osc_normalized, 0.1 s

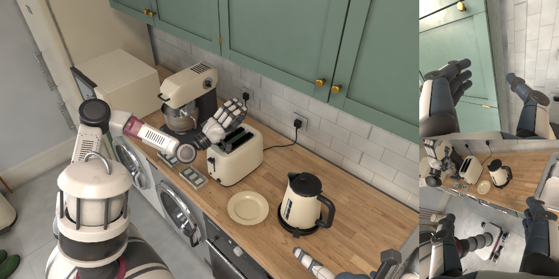R 381 -317 1448, 48 58 -66, 47 -81 -37, 126, tips 0 -75 145, 23 74 147, 0 74 147, -23 74 147. L 655 217 1404, 94 -14 30, 32 21 -92, 65, tips 0 42 145, 23 -41 147, 0 -41 147, -23 -41 147. Camera 51 -397 2045, 45 60 -66, 75 -65 -8

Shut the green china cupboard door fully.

done
